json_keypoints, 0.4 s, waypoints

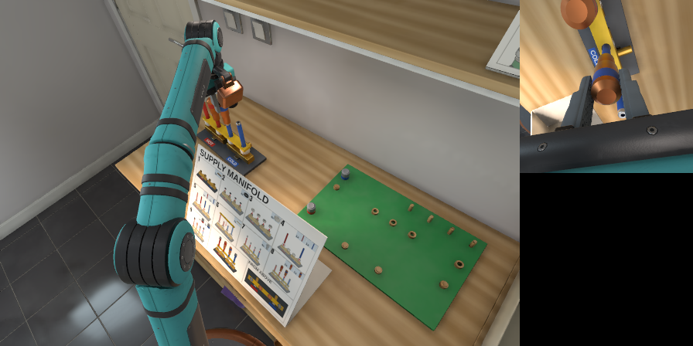R 613 538 224, 0 0 -100, 100 -10 0, 29. Base. Camera 269 -177 833, 32 54 -78, 76 -64 -13
{"arm": {"points": [613.1, 537.7, 343.9, 588.7, 540.2, 223.9, 637.7, 535.5, 224.0]}, "base": [0.0, 0.0, 0.000]}

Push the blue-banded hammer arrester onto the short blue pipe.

{"arm": {"points": [613.1, 538.0, 337.4, 592.7, 540.1, 217.4, 633.7, 536.2, 217.4]}}
